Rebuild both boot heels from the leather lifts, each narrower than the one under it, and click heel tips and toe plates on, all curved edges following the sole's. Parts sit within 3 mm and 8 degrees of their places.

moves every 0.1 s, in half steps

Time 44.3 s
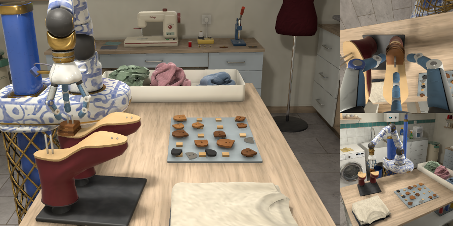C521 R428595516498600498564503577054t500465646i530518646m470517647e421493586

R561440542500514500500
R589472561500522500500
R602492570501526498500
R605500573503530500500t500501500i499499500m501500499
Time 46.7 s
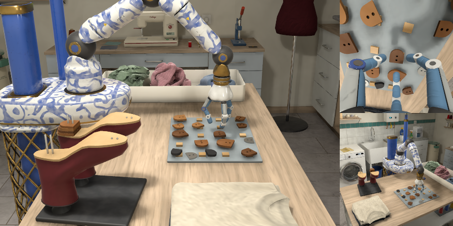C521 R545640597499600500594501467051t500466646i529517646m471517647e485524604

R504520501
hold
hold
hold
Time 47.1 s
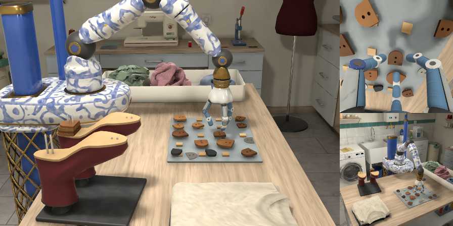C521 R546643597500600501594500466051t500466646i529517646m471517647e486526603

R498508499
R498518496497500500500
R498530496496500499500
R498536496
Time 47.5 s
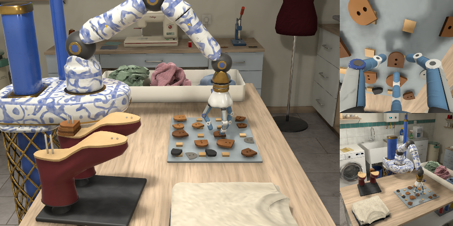C521 R546648596501600499594499466051t500466646i529517646m471517647e488528604

R498528499
R500518500t500502500i498499500m502498500
R500510500t500504500i496498500m504497500
Rt500504500
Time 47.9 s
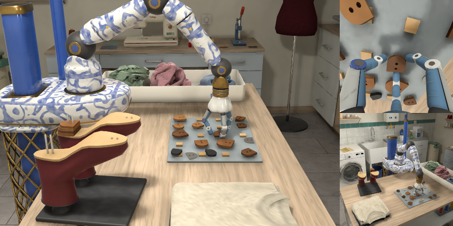C521 R546652596501600499594499466046t500469646i527515646m473515647e489530604

Rt500504500i496498500m504498500
Rt500504500i496498500m504498500
Rt500502499i497498499m504498499
Rt500507497i490495496m510494496
R500498500t500511496i484491493m515491493
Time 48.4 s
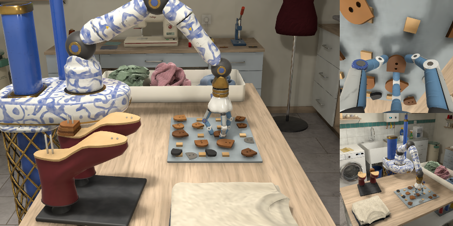C521 R546652596501600499594499466042t500471646i526515647m476514647e489530604

R500486500t500512496i484491493m516491493
R496468499
R484440491500494500500
R471418478500488500500
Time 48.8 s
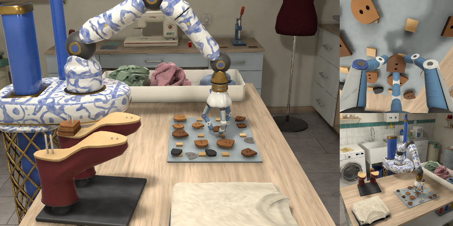C521 R544644595501600499595499468039t500472646i525514646m477513646e486525603

R450414464500480500500
R432420451499472502500
R424428442500468503500
R420436439500466503500
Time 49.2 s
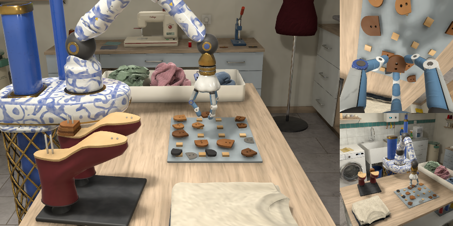C521 R531627585502600498599498487039t500472646i525514646m477513646e471509598

R417440437500468503500
R416444436500468503500
R414448434500468503500
R413450433500468503500
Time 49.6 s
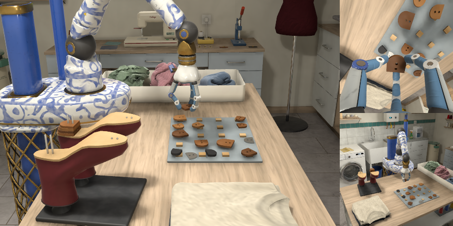C521 R514616573502600498600499509039t500472646i525514646m477513646e453499594

R413450433500466503500
R413450433500466503500
R413452433499468502500
R413452433499468502500
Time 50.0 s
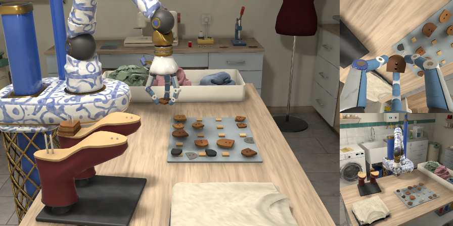C521 R493603557502600498593499536039t500472646i525514646m477513646e438493595

R411454432500468503500
R411458429500468503500
R409464431500468503500
R408470430499468502500
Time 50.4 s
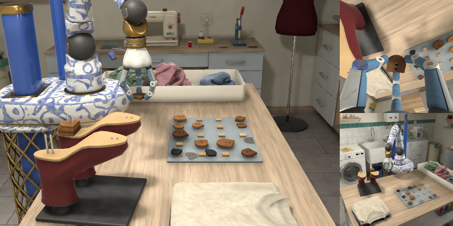C521 R473594542501600498581500558039t500472646i525514646m477513646e429490598

R406480428499468502500
R406492428499468502500
R406502428500468503500
R409508431499470502500
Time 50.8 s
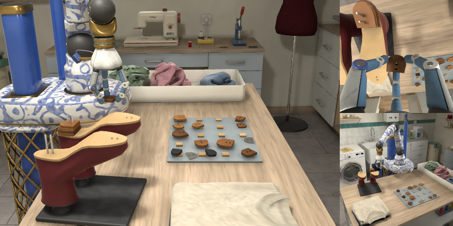C521 R451592526500600499564501576039t500472646i525514646m477513646e424491593

R419512438499476502500
R432510451499484502500
R454506465499492502500
R473502479
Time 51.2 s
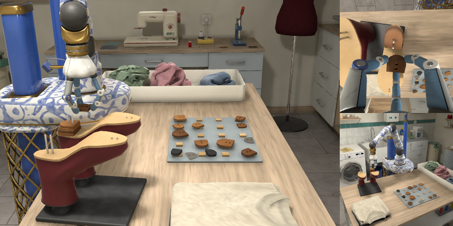C521 R436594515500600499554501584039t500472646i525514646m477513646e421493586

R489500492
R497500498497500500500
hold
hold
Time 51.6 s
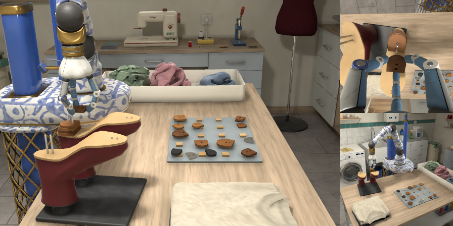C521 R435594514500600497554502584039t500472646i525514646m477513646e421493586

R487502500
R472504501502500501500
R462506504
R462512504500502503500
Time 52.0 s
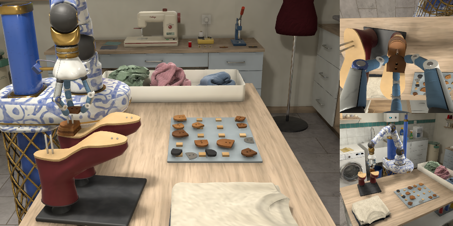C521 R429595514499600498553502585039t500472646i525514646m477513646e420493586

R475514503
R492514501
R500518500
R502522501
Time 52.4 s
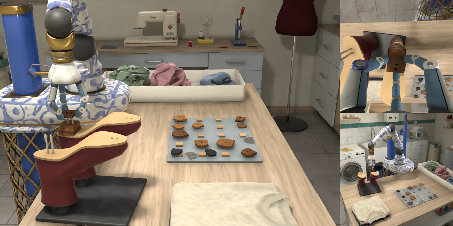C521 R426598514498600498554503584039t500472646i525514646m477513646e419494584

R500524500
R500524500t500509497i489493495m511494495
R500516500t500503499i496498499m504498499
R500506500t500499500i501500500m499500500
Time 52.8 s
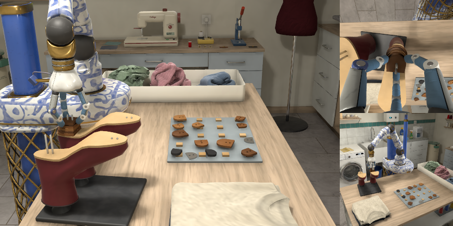C521 R426603514498600498554503584040t500472646i525514646m477513646e420495582

Rt500499500i501501500m499501500
Rt500498500i501501500m499501500
Rt500498500i502501500m498501500
Rt500497500i502501500m498501500
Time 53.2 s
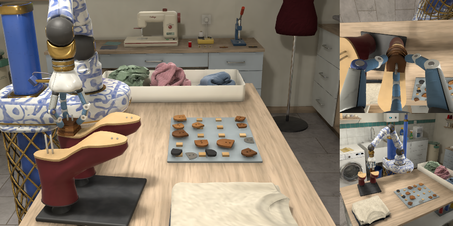C521 R426603514498600498554503584044t500469646i527515646m475514646e420495582

R500496500t500499500
R500482500t500499500i501501500m497502500
R503466502t500499500i501501500
R516446515500498500500
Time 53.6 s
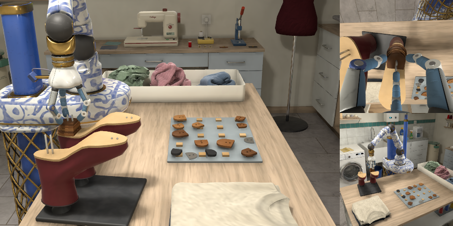C521 R426600515498600498554503584049t500468646i528516646m472516646e420494584

R533434533501496498500
R557452561503492500500
R577478581502488501500t500499500
R585494590502484501500
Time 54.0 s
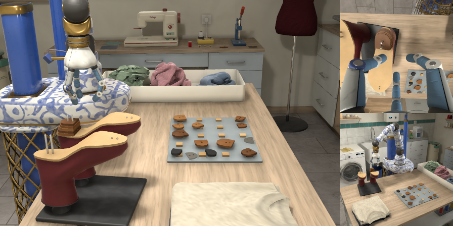C521 R436590524498600498550502586050t500467646i529517646m471517647e421489598

R586502591503484500500t500501500i499499500m501499500
R588514585501484498500t500503500i496498499m505497499
R592524578501484498500t500501500i499499500m501499500
R595532573503484500500t500503500i496498499m505498499
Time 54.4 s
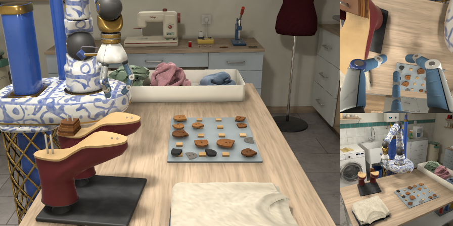C521 R458592545498600498538503592046t500468646i527515646m474515646e423488606

R597538574503484500500t500500501i501501501m499501501
R593542579501484498500
R587546587502484497500i502501501
R580548593502484497500e533508477
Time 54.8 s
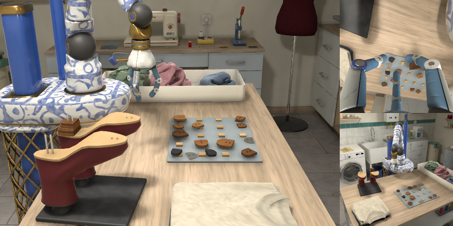C521 R479601563498600498526502596047t500468647i527516647m473516647e429489603

R573548596501484498500
R564550597501484498500
R562550597501484498500
R568550592502484497500
